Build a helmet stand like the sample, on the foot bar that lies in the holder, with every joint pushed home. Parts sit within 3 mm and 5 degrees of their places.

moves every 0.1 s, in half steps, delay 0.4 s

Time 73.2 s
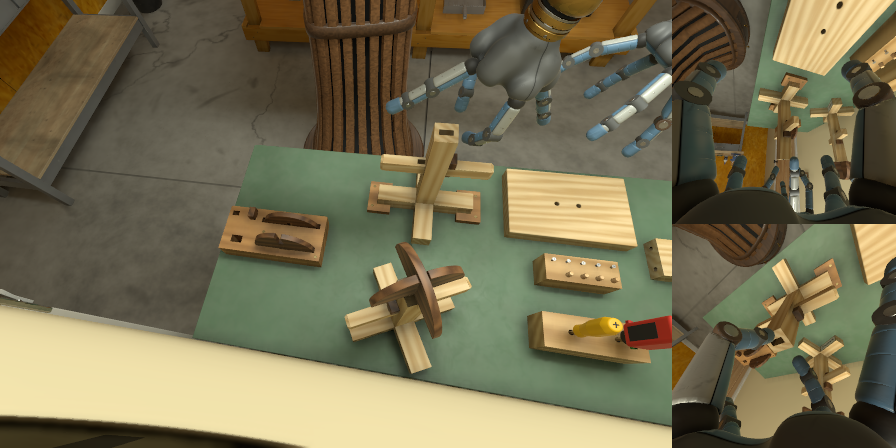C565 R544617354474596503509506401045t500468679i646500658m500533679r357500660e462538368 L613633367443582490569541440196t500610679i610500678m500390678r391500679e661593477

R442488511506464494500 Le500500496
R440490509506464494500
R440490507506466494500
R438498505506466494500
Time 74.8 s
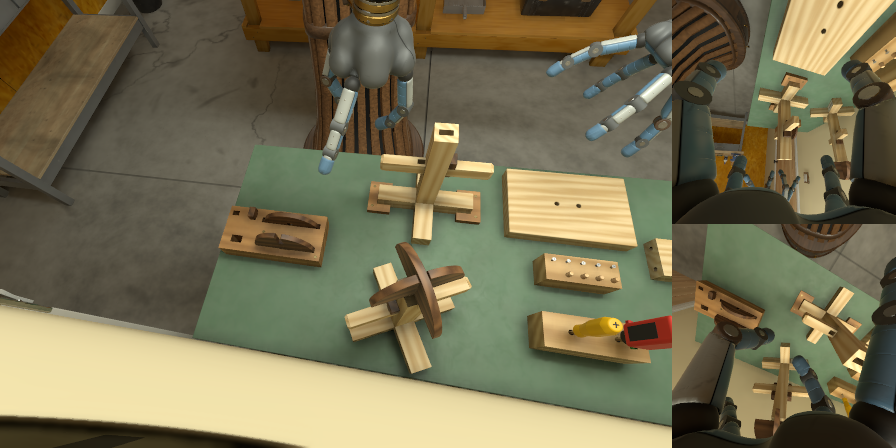C565 R501614356491600498588507452045t500468679i646500658m500533679r357500660e404538373 L613633367443582490569541440196t500610679i610500678m500390678r391500679e661593477

R432508497502466494500
R434510497500464494500e430510533
R438512497500464494500e432506535
R440512495500464494500e437510537
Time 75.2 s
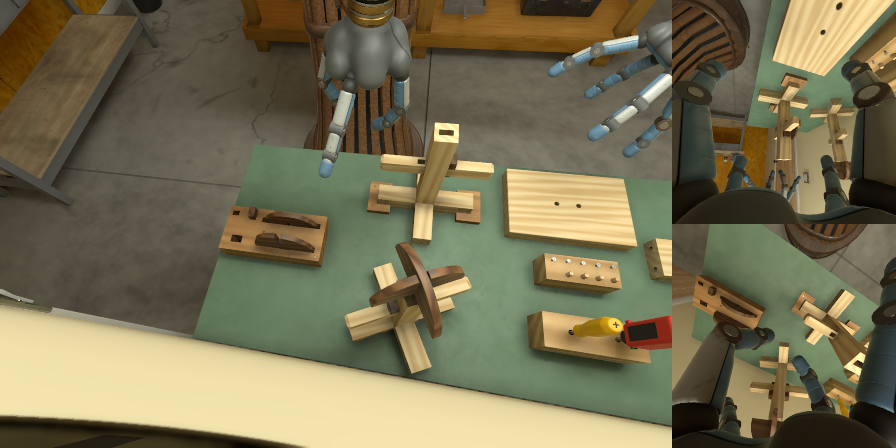C565 R498614356493600497591506460045t500468679i646500658m500533679r357500660e401538374 L614633367443582490569541440196t500610679i610500678m500390678r391500679e661592477

R440514495500464494500e439512539
R438518495500464494500
R438520495498464494500
R440522495498464494500
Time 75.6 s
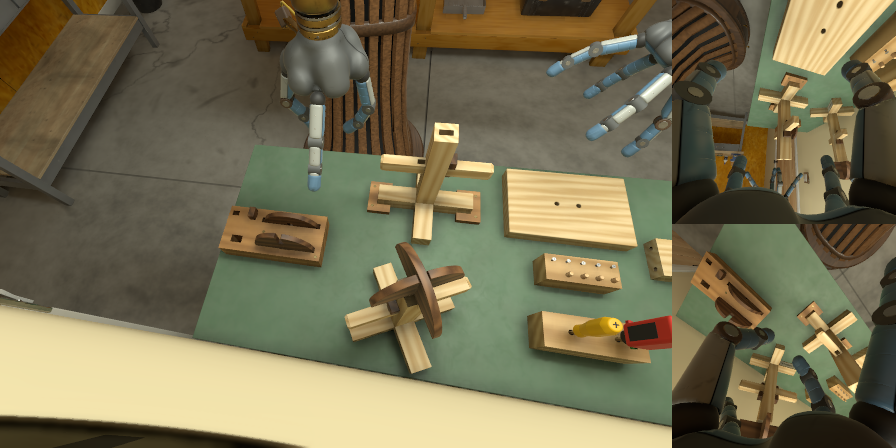C565 R484617355499600497599501486045t500468679i646500658m500533679r357500660e386540382 L613633367443582490569541440196t500610679i610500678m500390678r391500679e661592477

R440526495498464496500
R442528495496464496500e457512541
R444530495496464494500e459514543
R446532495496464494500e461518543
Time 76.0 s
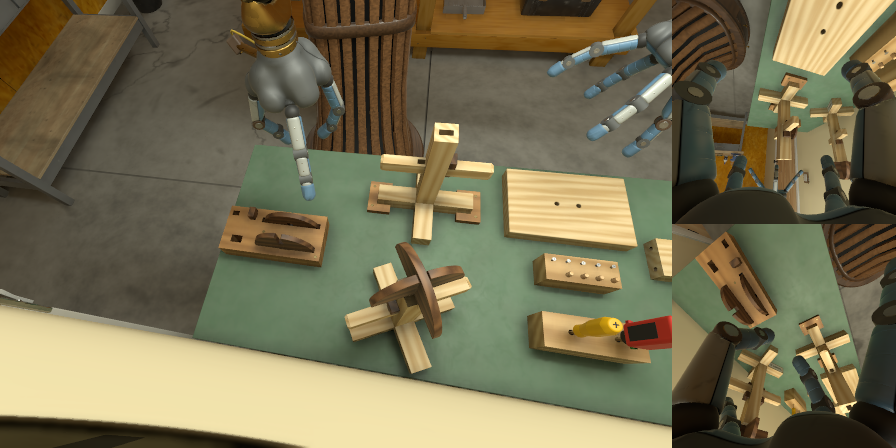C565 R471621353504600496599496515045t500468679i646500658m500533679r357500660e372543392 L613633367443582490569541440196t500610679i610500678m500390678r391500679e661592477

R446536493494464494500
R446540493494464496500
R446542493494464496500
R448544493494464494500
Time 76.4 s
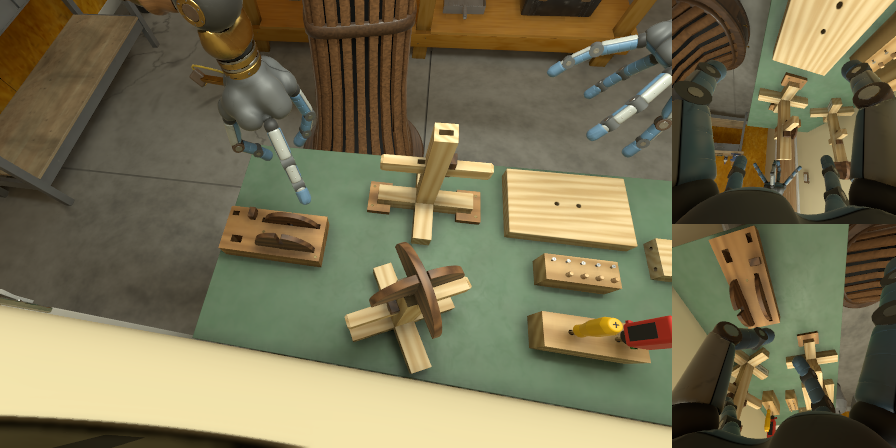C565 R459628351509599496590493542045t500468679i646500658m500533679r357500660e362547401 L613633367443582490569541440196t500610679i610500678m500390678r391500679e661592477

R450548493492466494500
R450550493492466494500e480522534
R452550493492464496500
R452548491492464496500
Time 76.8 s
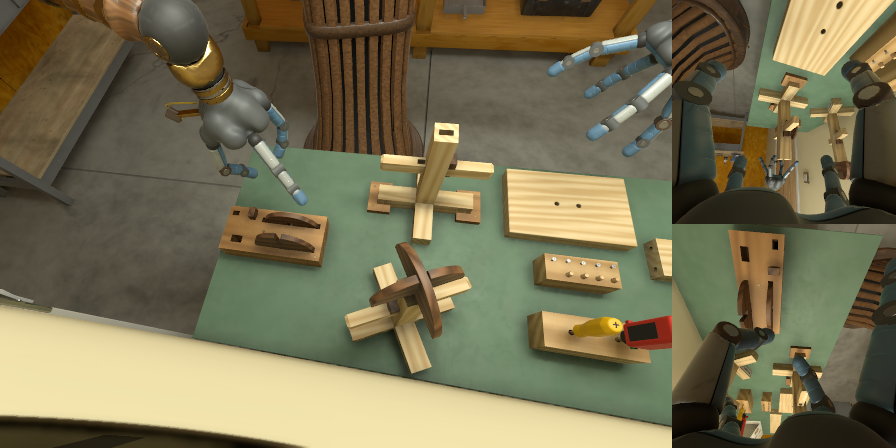C565 R448637349514599495575492566045t500468679i646500658m500533679r357500660e354552411 L613633367443582490569541440196t500610679i610500678m500390678r391500679e661592477

R450550493492464494500
R452550493492466494500
R456552493492466496500
R464552495492468496500e498524514
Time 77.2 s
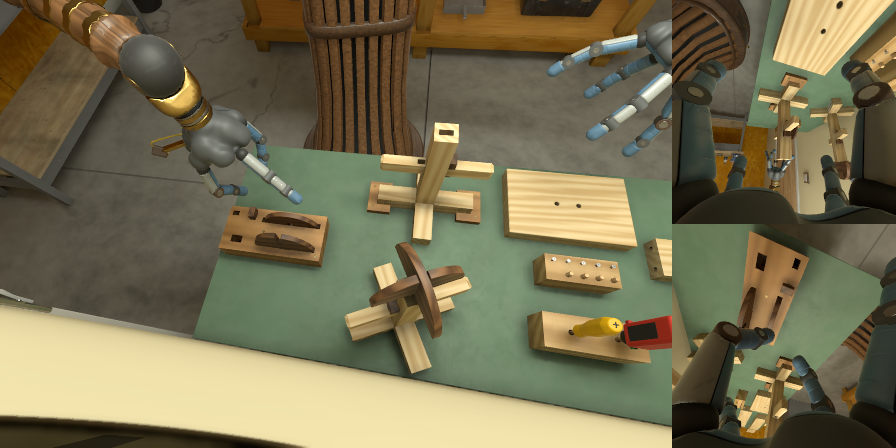C565 R438648347520598495553494584045t500468679i646500658m500533679r357500660e349557419 L613633367443582490569541440196t500610679i610500678m500390678r391500679e661592477

R480546498492474496500
R492536500494482498500
R498520502496492500500
R500506502498498500500
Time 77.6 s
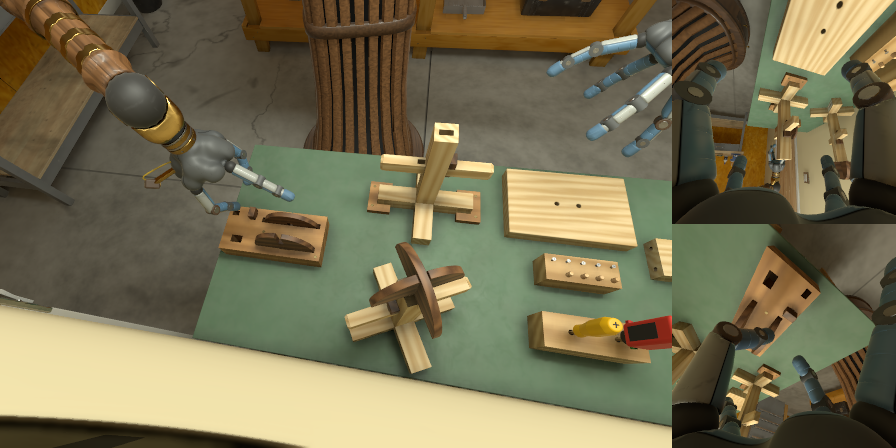C565 R428660345525597496529497596045t500468679i646500658m500533679r357500660e347563426 L613633367443582490569541440196t500610679i610500678m500390678r391500679e661592477

hold
hold
hold
hold
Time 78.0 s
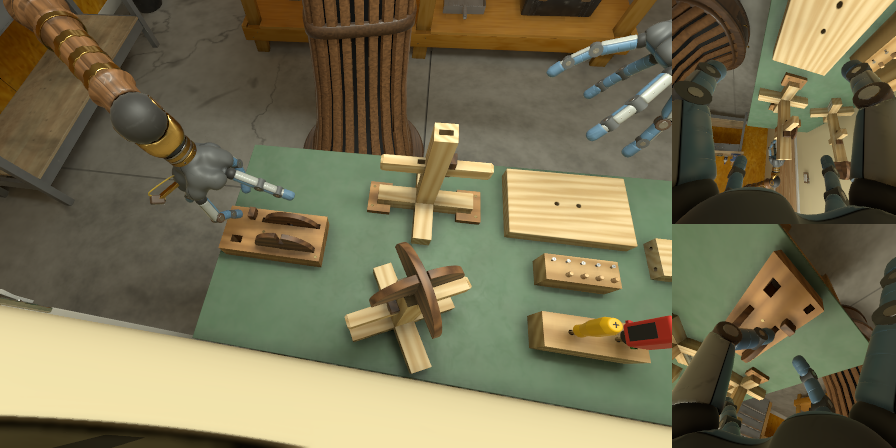C565 R426667345527596495517500598045t500468679i646500658m500533679r357500660e347568427 L613633367443582490569541440196t500610679i610500678m500390678r391500679e661592477

R500500502
hold
hold
R500498502
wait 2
R500518502t500501499m500498499r498500498
R500538502t500504499i495500504m500494498r501500500
R500548502t500501500i501500500m500499500r497500497
R500548502t500503499i497500503m500496498r499500499e514528494
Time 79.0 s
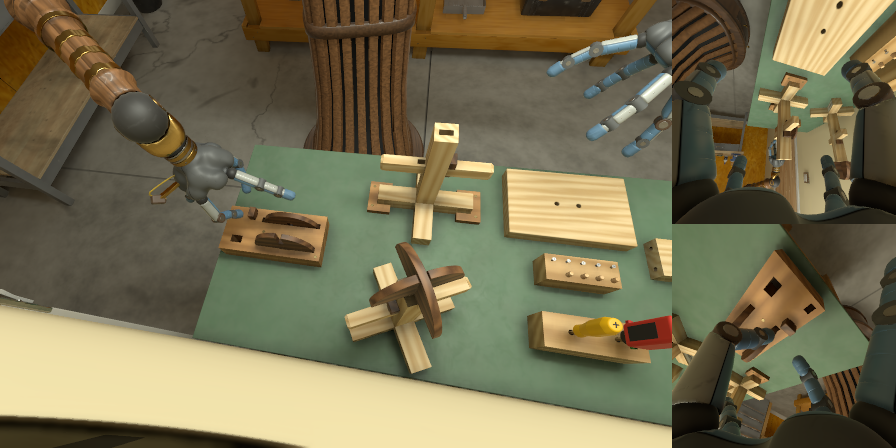C565 R427667345527596495517500598045t500468679i646500658m500533679r357500660e347568427 L613633367443582490569541440196t500610679i610500678m500390678r391500679e661592477

R500544502t500499501i503500498m500502501r494500495e512522494
R498536502t500501500i500500501m500498500r496500496e510518496
R498520502t500502499i497500503m500497499r499500499
Rt500499501i501500499m500501501r497500497
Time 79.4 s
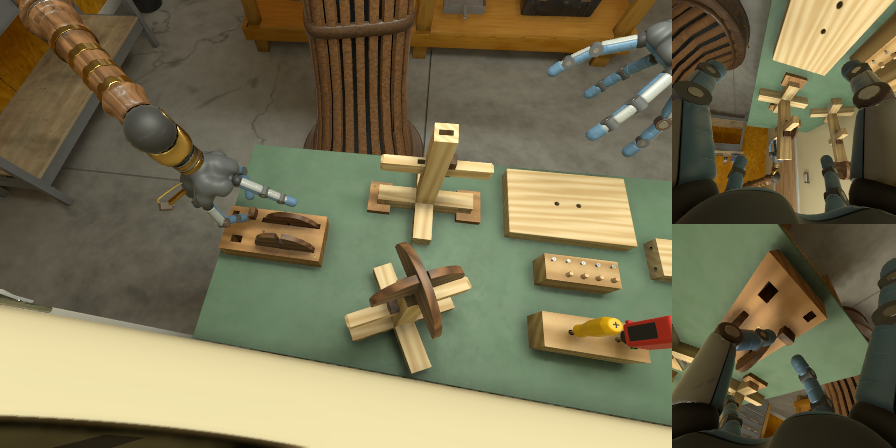C565 R427675344527596495517500598040t500470678i644500659m500529678r360500663e348572427 L613633367443582490569541440196t500610679i610500678m500390678r391500679e661592477

hold
Rt500498501
Rt500502500m500499501
Rt500505500m500496500
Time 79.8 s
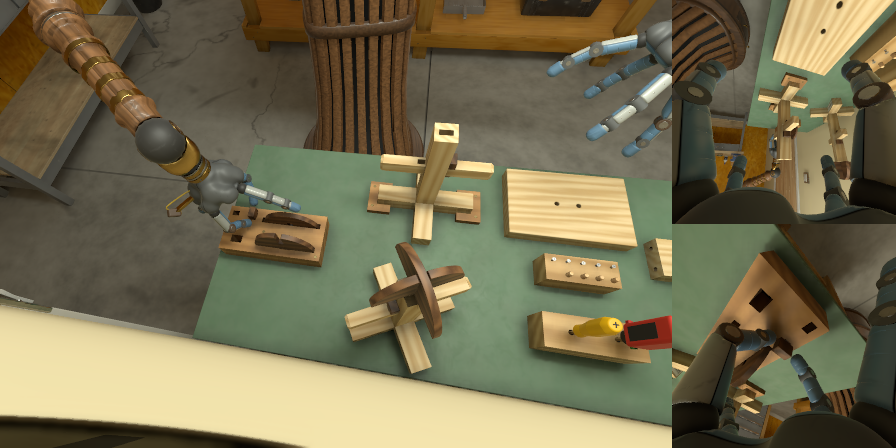C565 R427682344527596495517500598036t500471678i643500660m500528677r357500660e350576427 L613633367443582490569541440196t500610679i610500678m500390678r391500679e661592477

Rt500505500m500495500
Rt500505500m500495500
Rt500505500m500495500
Rt500501499m500498499
